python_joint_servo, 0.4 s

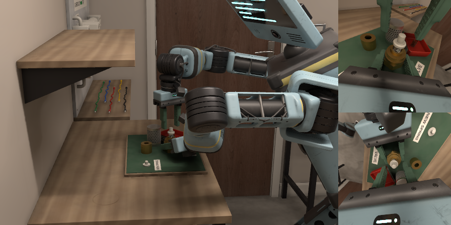R joints 127 5 -87 77 -84 95 -65, 523 32 962, 0 0 -100, 68 74 0, 44. L joints -49 146 50 125 -14 -44 -66, 521 32 884, 68 -63 -38, -68 -73 0, 49. Torso joints 366. Base. Camera 248 1393 1423, 19 -94 -29, -98 -20 0
right.servo_j([2.220, 0.086, -1.524, 1.343, -1.458, 1.653, -1.135])
right.gripper.move(0.044)
left.servo_j([-0.858, 2.546, 0.877, 2.187, -0.240, -0.772, -1.149])
left.gripper.move(0.049)
torso.move(0.366)
base.move(0.000, 0.000, 0.000)

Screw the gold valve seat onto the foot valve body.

right.servo_j([2.223, -0.017, -1.513, 1.090, -1.476, 1.673, -1.583])
right.gripper.move(0.050)
left.servo_j([-0.857, 2.548, 0.876, 2.186, -0.238, -0.772, -1.150])
left.gripper.move(0.039)
